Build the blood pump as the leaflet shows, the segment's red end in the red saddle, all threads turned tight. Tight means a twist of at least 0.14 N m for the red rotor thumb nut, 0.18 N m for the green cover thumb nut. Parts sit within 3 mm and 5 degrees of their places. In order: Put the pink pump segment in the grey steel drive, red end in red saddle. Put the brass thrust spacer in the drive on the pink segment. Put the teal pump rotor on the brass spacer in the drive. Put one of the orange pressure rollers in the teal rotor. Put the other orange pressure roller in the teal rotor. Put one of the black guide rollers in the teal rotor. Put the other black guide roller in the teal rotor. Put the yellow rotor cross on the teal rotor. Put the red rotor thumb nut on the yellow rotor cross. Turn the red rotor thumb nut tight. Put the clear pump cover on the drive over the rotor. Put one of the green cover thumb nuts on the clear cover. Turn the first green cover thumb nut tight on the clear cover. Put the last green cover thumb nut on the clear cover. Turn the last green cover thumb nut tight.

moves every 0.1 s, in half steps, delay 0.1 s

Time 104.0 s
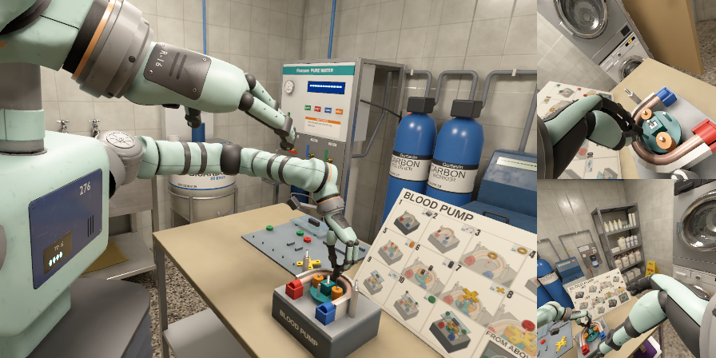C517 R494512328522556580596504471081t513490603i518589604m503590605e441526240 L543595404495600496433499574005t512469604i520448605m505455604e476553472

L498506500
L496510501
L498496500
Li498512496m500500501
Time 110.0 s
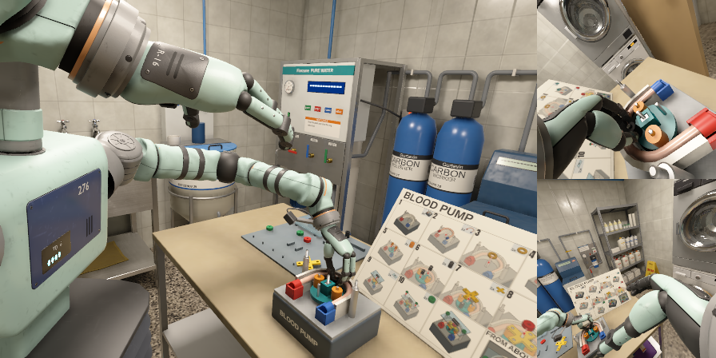C517 R493512328522556580596504471081t513490603i518589604m503590605e441526240 L544603404498600491433506574005t513469604i520448605m505455604e474559473

hold
L498498502
hold
hold
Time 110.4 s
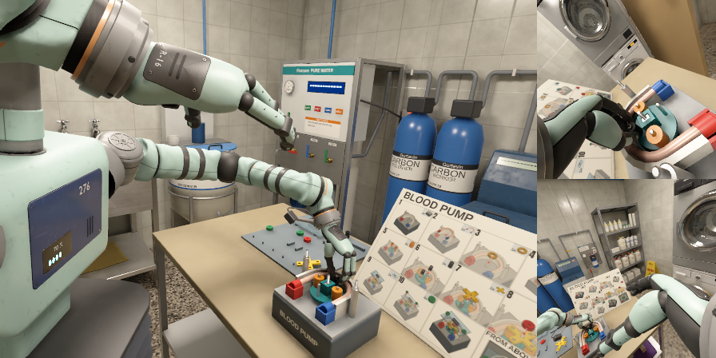C517 R494512328522556580596504471081t513490603i518589604m503590605e441526240 L544602404498600491433506574005t513469604i520448605m505455604e474559473

L498498502t501494498i499506498
Lt500501500i500501500
Li500499500m500499500
Lt500501500i500498500m500498500
Lt500502500i500498500m500497500
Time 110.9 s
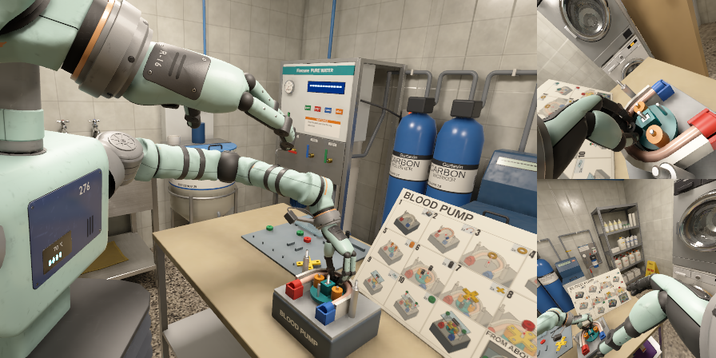C517 R494512328522556580596504471081t513490603i518589604m503590605e441526240 L544602404498600491433506574008t513471604i520447605m505455604e474559473

Li500498500m500497500
Lm500496501
hold
L498490502i500501500
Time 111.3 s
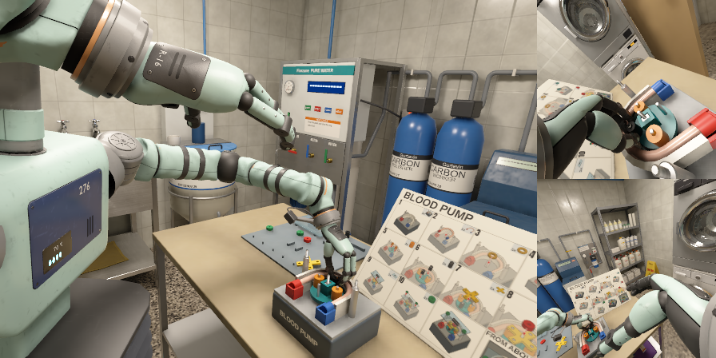C517 R494512328522556580596504471081t513490603i518589604m503590605e441526240 L544602404498600491433505574011t513473604i520445605m505453604e474559473

L500476502i500503500m500496501
L500458500
L498442500t500501500m500496500
L496436501t500502500i499500500
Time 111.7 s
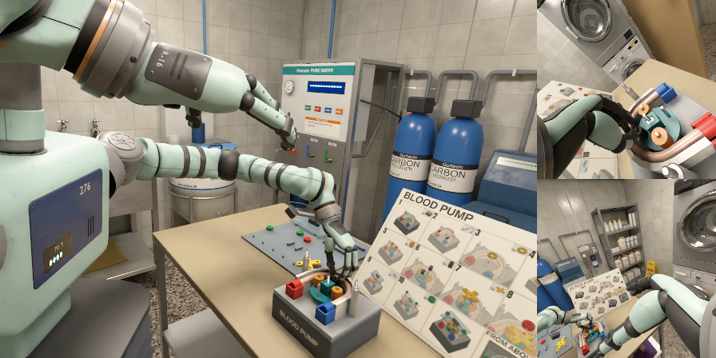C517 R494512328522556580596504471081t513490603i518589604m503590605e441526240 L544596404498600491433506574012t513473604i520447605m505449605e474555473

L496440501
L496452501i500499500
L498468500
L500482500m500500501
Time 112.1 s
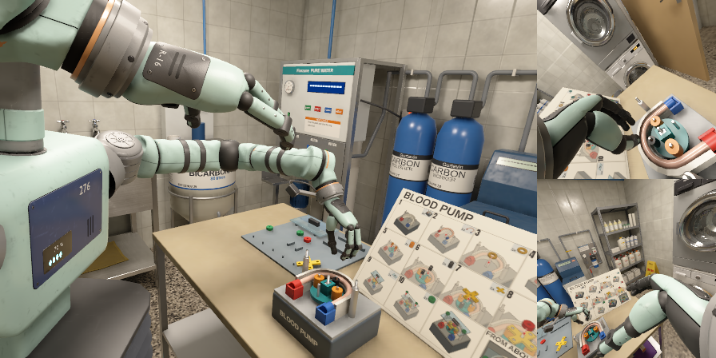C517 R494512328522556580596504471081t513490603i518589604m503590605e441526240 L544585404498600491433506574015t512474604i520447605m505447605e475550474

L498490500
hold
hold
hold
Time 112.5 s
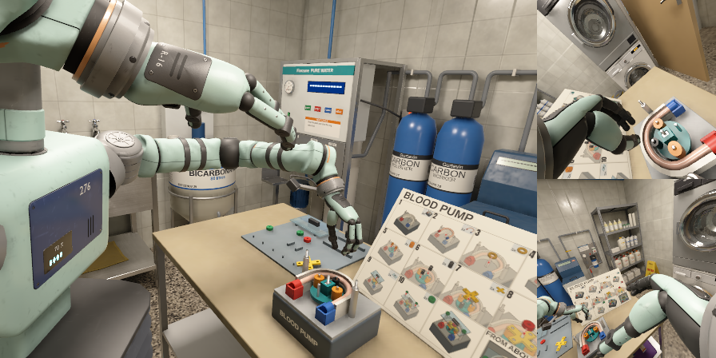C517 R494512328522556580596504471081t513490603i518589604m503590605e441526240 L544584404498600491433506574015t513474604i520446605m506447606e475549474

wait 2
R498500500
R498506500e500506500 L498496500e504502497
R498510500e498510500 Le506506499
R498514500e500514500 Le506510501
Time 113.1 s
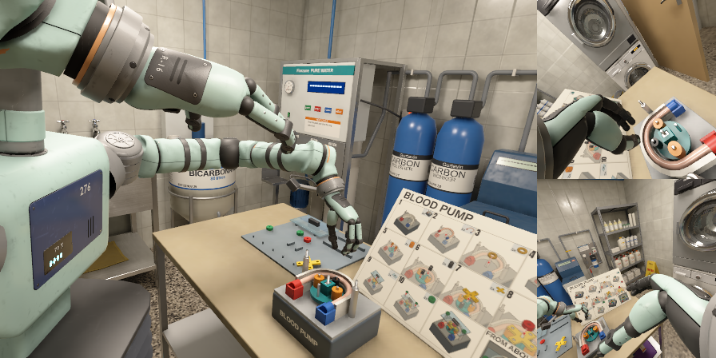C517 R494514328522556580596504471081t513490603i518589604m503590605e440527240 L544584404498600491433505574015t513474604i520446605m506447606e475550474

R500518500e502520500 L498494500e506512501
R500524500e502524500 Le508512501
R498528500e504528499 Le508516503
R496530501e506532499 Le510518503
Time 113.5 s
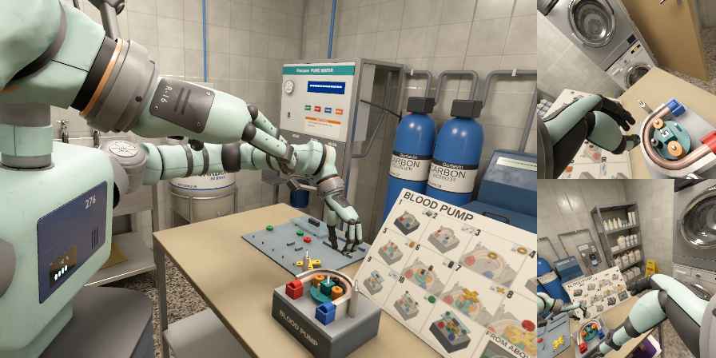C517 R494520328522556580596504471081t513490603i518589604m503590605e440532239 L544584404498600491433505574015t513474604i520446605m506447606e476553475

R496532501e506534499 Le510518503
R498536500500500502500e504534499 Le510520503
R498536500e502534498 Le512520502
R498538500e502538498 L496494501e512522502
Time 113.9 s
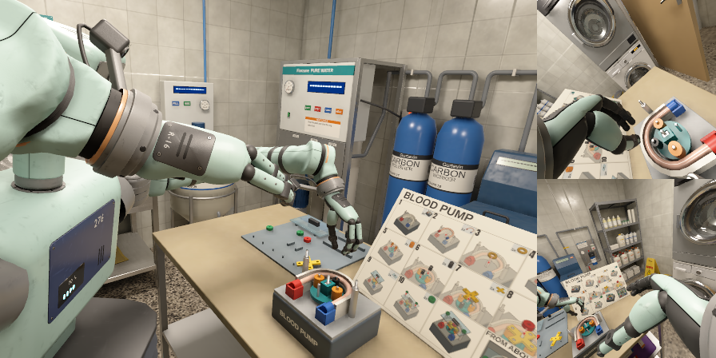C517 R495528328522556580595505471081t513490603i518589604m503590605e440539239 L544584404498600491433506574015t513474604i520446605m506447606e478557476

R496540501e504540497 Le514524502
R496540501e502540498 Le514524500
R498538500e504538499 Le514522500
R498534500e504538499 Le514522498
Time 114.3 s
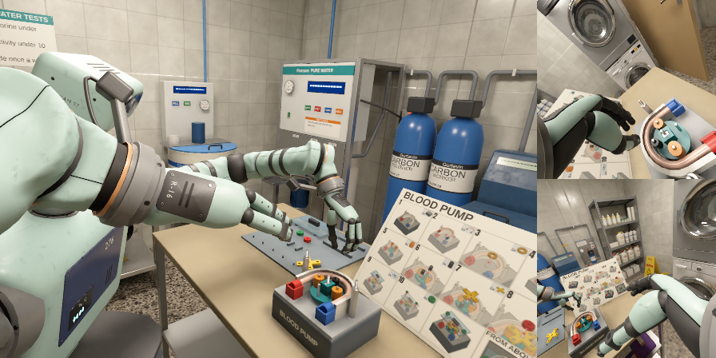C517 R495538328522556580595505471081t513490603i518589604m503590605e440548238 L544583404498600491433506574015t513474604i520446605m506447606e481562476

R496532501e506540499 Le516524498
R496534501e506542501 Le518526498
R496534501e512546500 L498496500e518530498
R496530499e516546502 Le518530496
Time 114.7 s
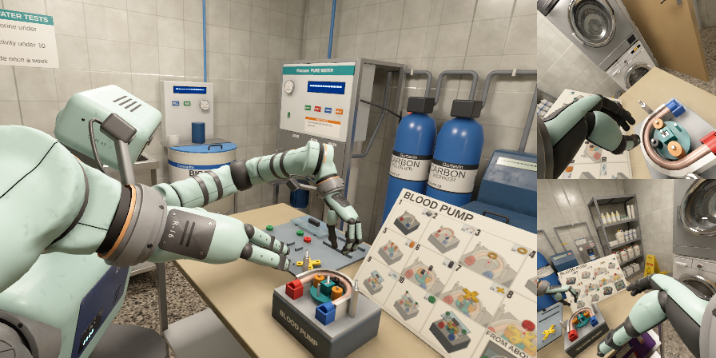C517 R495546328522556580595505471081t513490603i518589604m503590605e442557238 L544583404498600491433506574015t513474604i520446605m506447606e484568477

R496526499e516542502 L498498500e518528496
R496522501e510536501 Le516524496
R494518501e504528501 Le514520496
R494514501500500498500e502520500 L498498500
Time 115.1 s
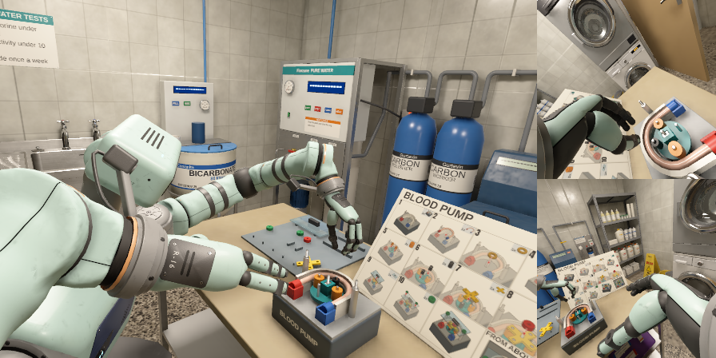C517 R494552328522556580595504471081t513490603i518589604m503590605e443564239 L544583404498600491433506574015t513474604i520446605m506447606e487573476

R496510501e500514500 Le509512495
R496506501e496506501 L496500501
R496504501e496504501
hold
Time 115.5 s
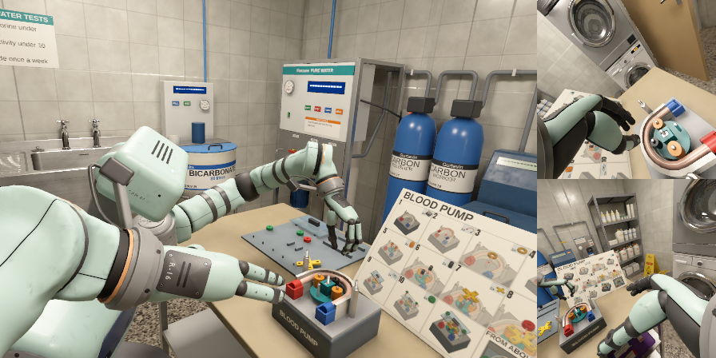C517 R494554328522556580596504471081t513490603i518589604m503590605e442566239 L544583404498600491433506574015t513474604i520446605m506447606e488574476

R498498500
R498498500
hold
Lt500502501i500499500m500498500
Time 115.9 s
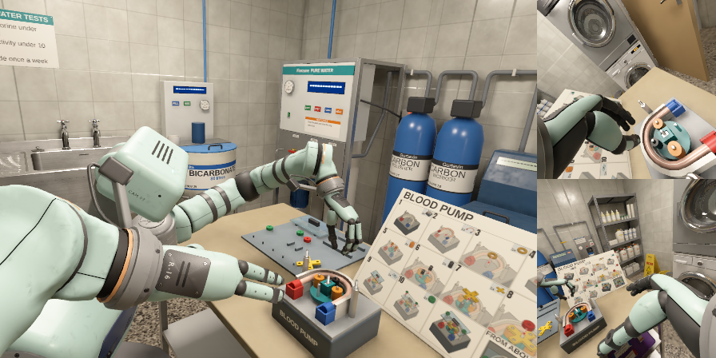C517 R494554328522556580596504471081t513490603i518589604m503590605e442566239 L544584404498600491433506574015t513474604i520446605m506447606e488574476

L502498514500496498500t500506501i500495500m500495500
L506498531499490494500
L513498553498484488500
L520500576498478482500
